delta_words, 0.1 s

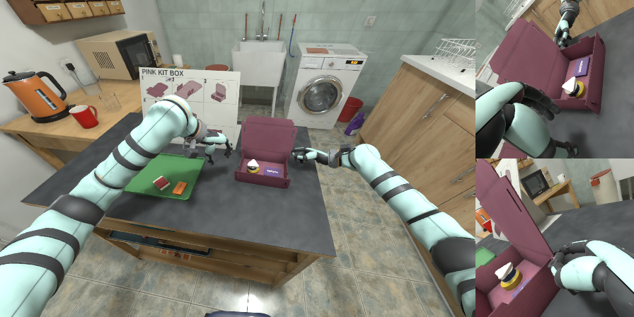R 192 425 394, -89 34 -29, -25 16 95, 0, tips 28 66 79, 24 92 102, 4 33 54. L -61 362 358, 0 100 0, -81 0 -59, 42, tips 12 -12 104, 17 -67 105, 3 -68 105. Base. Head 2 31. Camera 470, -1 71 70, 100 1 0

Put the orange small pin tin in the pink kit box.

R right 0t500499500i500500500m500500500 L left 25 down 2 near 8 cw 9 open 1t500500500i500500500m500500500 B500500500
